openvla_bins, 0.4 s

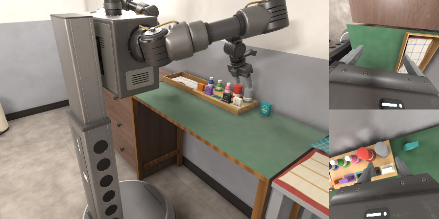R 394 -130 1159, 41 67 62, 54 37 -76, 62. L -69 -301 1465, 2 90 44, 88 -22 41, 110. Base. Camera 547, -2 -90 -44

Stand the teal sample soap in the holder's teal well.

164 156 91 128 129 129 143 128 128 128 128 128 128 255 128 128 128
